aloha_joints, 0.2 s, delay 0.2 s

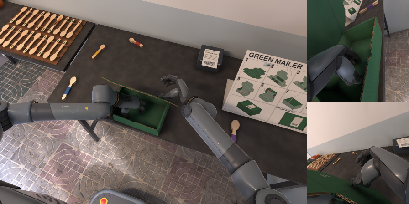R joints 54 65 -67 100 115 -8 27, 660 -76 926, -3 87 -50, 99 8 9, 52, tips 18 11 124, 27 80 124, 6 80 124, -16 80 121. L joints 46 49 -67 108 49 -46 17, 562 29 799, 0 0 -100, -59 81 0, 47, tips 18 -16 123, 27 -80 124, 6 -79 124, -15 -79 121. Torso joints 629. Base. Camera 209 -184 1659, 45 15 -88, 32 -95 0
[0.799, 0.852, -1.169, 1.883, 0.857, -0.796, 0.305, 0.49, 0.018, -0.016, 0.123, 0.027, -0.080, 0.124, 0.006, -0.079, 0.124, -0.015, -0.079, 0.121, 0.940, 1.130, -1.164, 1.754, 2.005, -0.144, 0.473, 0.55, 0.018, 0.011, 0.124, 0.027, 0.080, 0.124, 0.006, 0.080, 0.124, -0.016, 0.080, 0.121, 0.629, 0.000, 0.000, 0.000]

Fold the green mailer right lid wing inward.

[0.881, 0.820, -1.204, 1.854, 0.971, -0.774, 0.188, 0.48, 0.017, -0.015, 0.124, 0.027, -0.079, 0.125, 0.006, -0.079, 0.125, -0.015, -0.079, 0.121, 0.880, 1.132, -1.012, 1.607, 2.104, -0.337, 0.421, 0.54, 0.017, 0.013, 0.123, 0.027, 0.080, 0.124, 0.006, 0.080, 0.124, -0.016, 0.080, 0.121, 0.628, 0.000, 0.000, 0.000]
